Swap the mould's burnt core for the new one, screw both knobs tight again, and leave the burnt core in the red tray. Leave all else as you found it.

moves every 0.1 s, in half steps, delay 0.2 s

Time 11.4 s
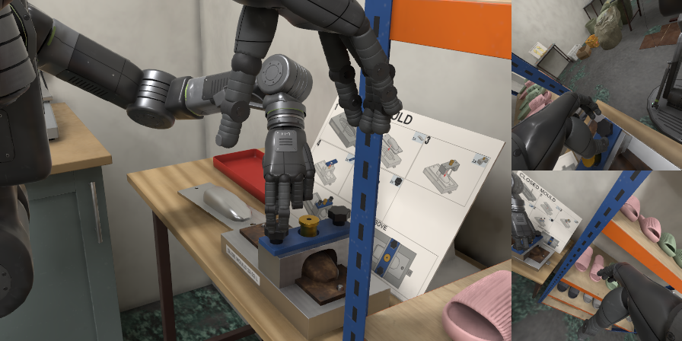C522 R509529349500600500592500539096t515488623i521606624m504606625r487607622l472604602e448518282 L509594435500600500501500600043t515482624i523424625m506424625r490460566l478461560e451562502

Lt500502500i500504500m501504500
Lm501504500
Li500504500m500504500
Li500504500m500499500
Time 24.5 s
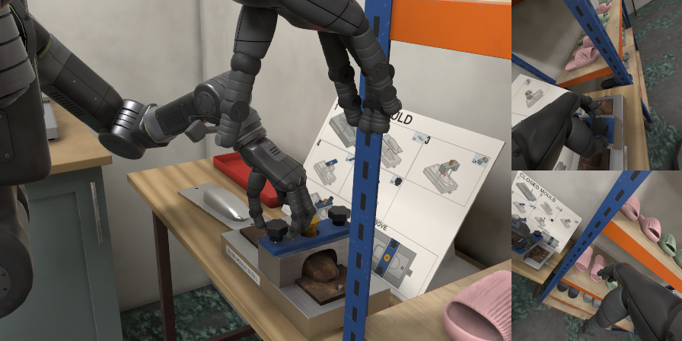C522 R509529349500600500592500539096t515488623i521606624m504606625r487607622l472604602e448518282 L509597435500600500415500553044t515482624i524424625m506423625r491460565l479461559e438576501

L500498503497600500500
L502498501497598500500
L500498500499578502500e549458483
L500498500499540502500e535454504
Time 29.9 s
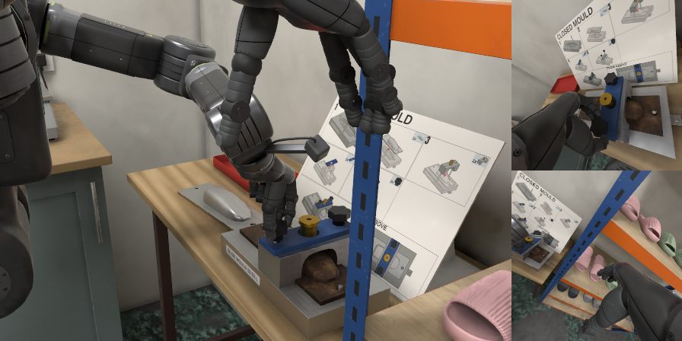C522 R509529349500600500592500539096t515488623i521606624m504606625r487607622l472604602e448518282 L509597435500600500462500408040t516481624i524427625m506427625r490458556l478459551e469542484

Lt500498500r500501503l500500504
Lr500500502l500500503
L499498502500522500500m500501500r500500502l500500502
L500498503500560500500
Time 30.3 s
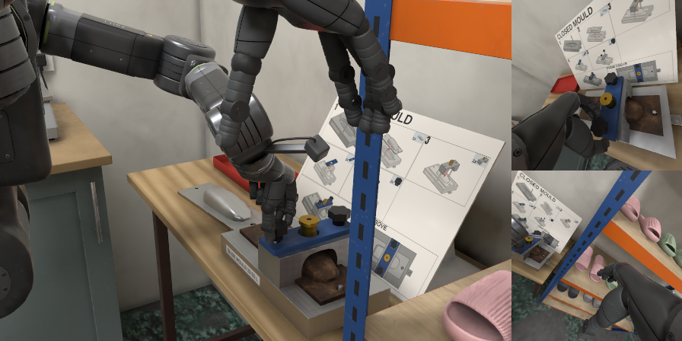C522 R509529349500600500592500539096t515488623i521606624m504606625r487607622l472604602e449518282 L509597435500600500462500408045t516484624i524424626m506423625r490460563l478460557e469542484

L500500503500590500500r500500502
L498500503499602502500r500500502l501500501e479476578
L498500503499602502500
L500498503498602499500l500501501
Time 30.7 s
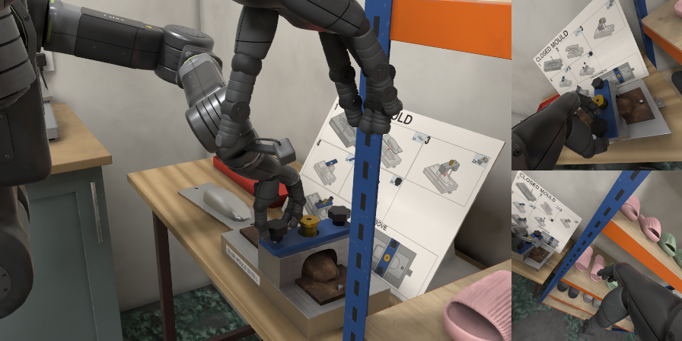C522 R509529349500600500592500539096t515488623i521606624m504606625r487607622l472604602e449518282 L509597435500600501425500434044t516483624i524424626m506424625r490460565l478460559e468538492

L499498502498602499500
L500498500497602500500e467460568
L499500502499602502500
L500498503499602502500e481442541
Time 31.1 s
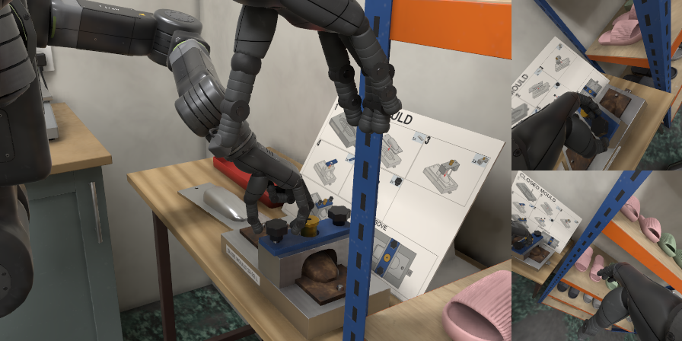C522 R509529349500600500592500540096t515488623i521606624m504606625r487607622l472604602e448518282 L509597435500600501400500501044t516483624i524424626m506424625r490460566l478461560e462533508

L500498503497590500500t499495500i499506500m500505500
L502496501496570499500e507432498
L502498501497554500500m500505500
L502498501499548502500t500496500i500501500m500505500
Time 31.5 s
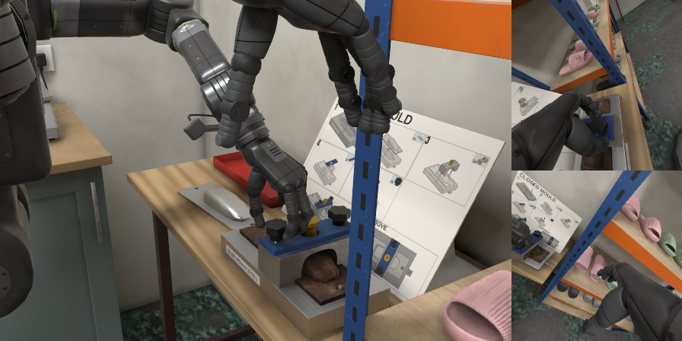C522 R509529349500600500592500539096t515488623i521606624m504606625r487607622l472604602e448518282 L509597435500600501423499564040t515481624i524427626m506426625r490460566l478461560e458522517

L500498503499540502500m501500500
L500496503498522499500t500501500i500501500m500501500
L500498503t501484496i499509498m500507497r500500499l501500499
Lt503466488i498518495m499517494r500500497l501500497
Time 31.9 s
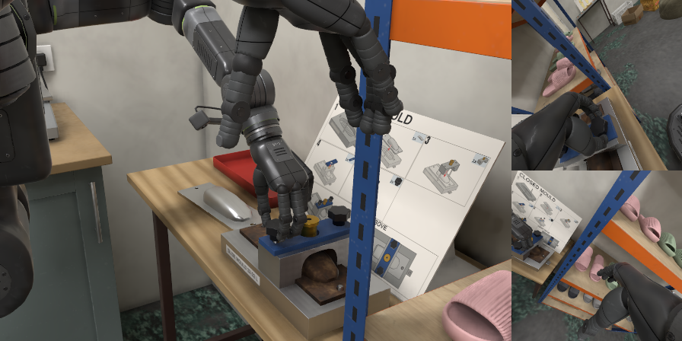C522 R509529349500600500592500539096t515488623i521606624m504606625r487607622l472604602e448518282 L509597435499600501445499583034t515478624i523429626m506430625r490460566l478461560e460512514

L499500502500492500500t505453478i497525491m499523490
L499500502500474500500r500500497e495512506
L499498502500458500500t505454478i497526491m499523490r500500497l501499497e489542514
Re501500498 L499498502500450500500t505456480i498524492m499522491e482572519
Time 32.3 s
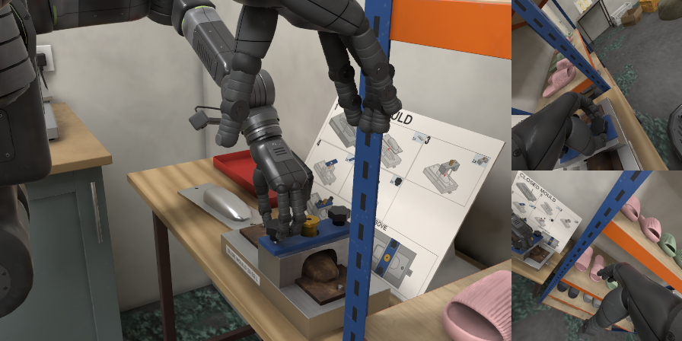C522 R509529349500600500592500540096t515488623i521606624m504606625r487607622l472604602e448518282 L509597435500600500444500583029t515475624i523431625m506431625r490460563l479461557e460512514

L502500501500444500500r500500497e483588512
L500500503500424500500t506457480i497523492r500500497l500500498
L500500503501404498500t507456479l500500498
L500500503501392498500t508454477i496524491m498524489r500499497l500500498
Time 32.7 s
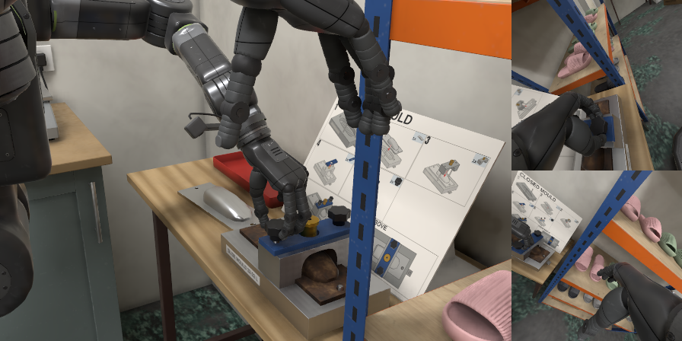C522 R509529349500600500592500539096t515488623i521606624m504606625r487607622l472604602e448518282 L509597435499600500417499556029t513476624i525432625m507431625r491460560l479460554e456524518

L500498503500392500500l500499498
L500496503500392500500e538538420
L500494503503392500500r499499499e542524408
L500492503503392500500e537522404
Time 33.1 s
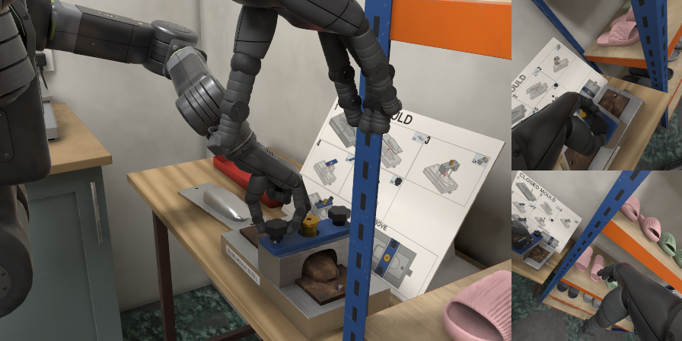C522 R509529349500600500592500539096t515488623i521606624m504606625r487607622l472604602e448518282 L509597435500600499401500485029t514475624i523432625m506431625r491459557l479460552e459538510

L500490503502402501500r499499499l500499499e530516414
L498492503502440501500e518506445
L496496502502478501500
hold
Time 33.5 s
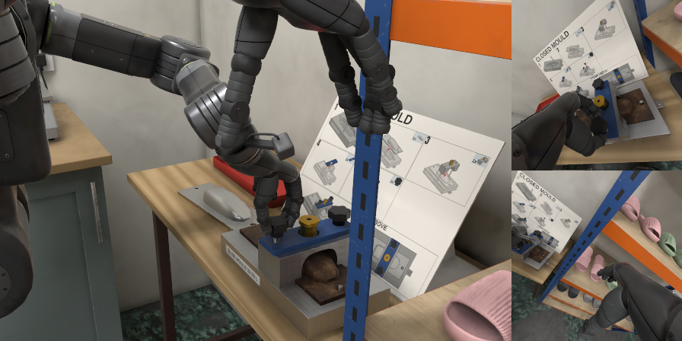C522 R509529349500600500592500539096t515488623i521606624m504606625r487607622l472604602e449518282 L509595435501600499435500424029t514475624i523432625m506431625r490458556l478459551e466543492

L499500502t506460483i498521493m499520492r500499499
L499494502t506466487i498517495m499517494
L499474502
L493462512500502500500e509464512
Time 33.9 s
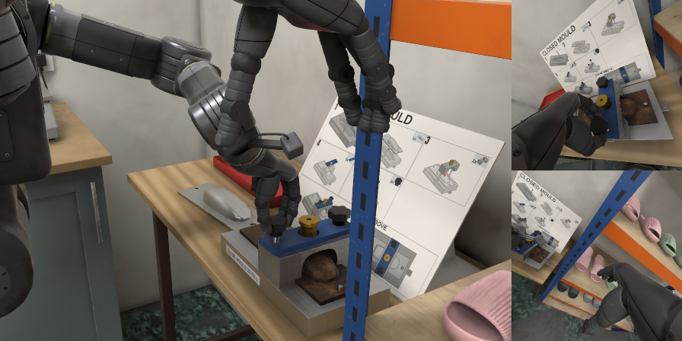C522 R509529349500600500592500540096t515488623i521606624m504606625r487607622l472604602e449518282 L509595435500600500438500421029t514476624i524432625m506431625r490458556l478458551e467543490

L478482541500510500500e501442547
L461512571500518500500e482450580
L451530588499520502500t503464485i498520493m500518492e462474597
L447536590499522502500t502465486m500517493e449494594
